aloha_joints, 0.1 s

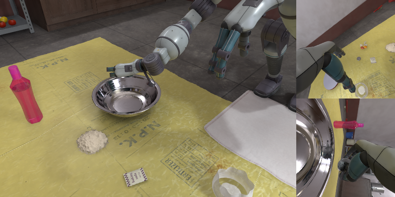R joints 61 36 -29 69 -34 -74 42, 745 -654 194, -27 -82 -51, 91 -39 14, 54, tips 21 20 153, 30 94 155, 5 94 154. L joints 79 1 -27 108 -2 -103 26, 832 -15 541, 0 0 -100, -100 0 0, 119, tips 21 14 152, 30 -130 154, 6 -130 154. Torso joints 68. Camera 1333 205 802, -54 -58 -61, -73 69 0
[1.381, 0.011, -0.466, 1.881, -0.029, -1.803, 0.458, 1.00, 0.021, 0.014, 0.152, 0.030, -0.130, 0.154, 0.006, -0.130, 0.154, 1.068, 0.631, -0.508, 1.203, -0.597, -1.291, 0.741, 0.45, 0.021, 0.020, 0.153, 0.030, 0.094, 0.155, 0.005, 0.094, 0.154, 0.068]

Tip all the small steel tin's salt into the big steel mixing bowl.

[1.382, 0.011, -0.465, 1.882, -0.028, -1.803, 0.458, 1.00, 0.021, 0.014, 0.152, 0.030, -0.130, 0.154, 0.006, -0.130, 0.154, 1.125, 0.600, -0.603, 1.119, -0.712, -1.380, 0.710, 0.33, 0.023, 0.038, 0.150, 0.029, 0.081, 0.152, 0.006, 0.086, 0.152, 0.068]
